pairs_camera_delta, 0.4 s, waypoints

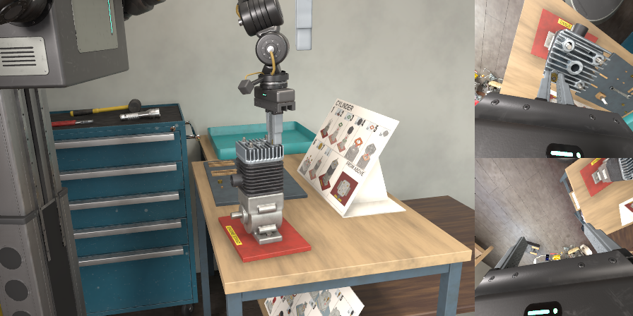R 99 -179 656, 4 96 29, 12 -29 95, 110. L 89 -47 1029, 4 96 29, -44 -24 87, 12. Base. Camera 518, -4 -96 -29

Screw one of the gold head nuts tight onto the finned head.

R: position x=+0 y=+0 z=+0 | L: position x=+0 y=+0 z=-1 rotation rx=-0.4 ry=-0.1 rz=+0.3 grip=+11 | base forward=+0 left=+0 turn_left=+0.0
